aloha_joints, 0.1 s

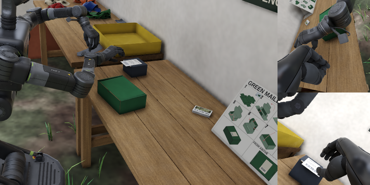R joints 75 -5 -87 76 -22 -47 90, 582 262 132, 65 45 -61, 51 35 79, 28, tips 15 26 125, 21 69 126, 4 68 126, -12 69 122, -28 71 109. L joints 68 82 -47 115 104 -69 -19, 422 322 162, 0 0 -100, -65 76 0, 0, tips 15 -50 117, 24 -55 127, 4 -48 123, -13 -51 122, -27 -53 110. Torso joints 208. Base. Camera 296 -1419 851, 22 85 -49, 98 -20 9
[1.180, 1.435, -0.818, 2.010, 1.809, -1.200, -0.328, 0.00, 0.015, -0.050, 0.117, 0.024, -0.055, 0.127, 0.004, -0.048, 0.123, -0.013, -0.051, 0.122, -0.027, -0.053, 0.110, 1.310, -0.094, -1.520, 1.335, -0.385, -0.817, 1.572, 0.29, 0.015, 0.026, 0.125, 0.021, 0.069, 0.126, 0.004, 0.068, 0.126, -0.012, 0.069, 0.122, -0.028, 0.071, 0.109, 0.208, 0.000, 0.000, 0.000]

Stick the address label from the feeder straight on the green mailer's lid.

[1.179, 1.436, -0.818, 2.008, 1.811, -1.198, -0.331, 0.00, 0.009, -0.045, 0.119, 0.024, -0.053, 0.127, 0.003, -0.050, 0.125, -0.013, -0.050, 0.122, -0.027, -0.053, 0.110, 1.296, -0.108, -1.521, 1.297, -0.411, -0.795, 1.590, 0.29, 0.015, 0.025, 0.125, 0.021, 0.068, 0.126, 0.004, 0.068, 0.126, -0.012, 0.069, 0.122, -0.027, 0.070, 0.109, 0.208, 0.000, 0.000, 0.000]
